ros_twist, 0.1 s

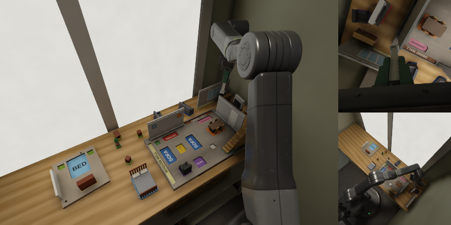R 590 -397 233, 0 0 -100, -49 87 0, 13. Base. Camera 123 221 731, 60 -38 -70, -55 -84 -2

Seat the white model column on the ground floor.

twist: {linear: {x: -0.160, y: 0.192, z: -0.015}, angular: {x: 0.00, y: -0.03, z: 1.04}}
gripper: {position: 0.007}
cmd_vel: {linear: {x: 0.000, y: 0.000}, angular: {z: 0.00}}
